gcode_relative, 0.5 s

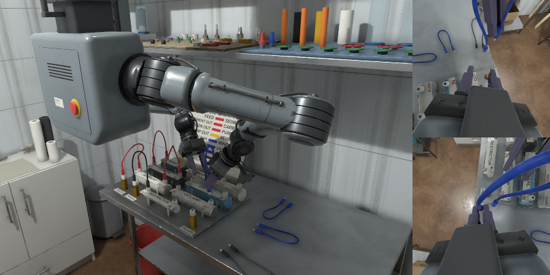R 275 -168 1073, -15 55 -82, 96 27 0, 12. L 345 -62 1065, -30 -66 -69, -91 41 0, 36. Base. Camera -455 -840 1615, 69 64 -35, 67 -74 -3

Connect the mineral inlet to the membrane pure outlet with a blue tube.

T1 G91 G1 X0.0 Y0.0 Z0.0 A0.0 B0.0 C0.0 S0.5
T2 G91 G1 X-8.4 Y-16.3 Z-3.9 A-0.6 B0.5 C0.0 S36.1
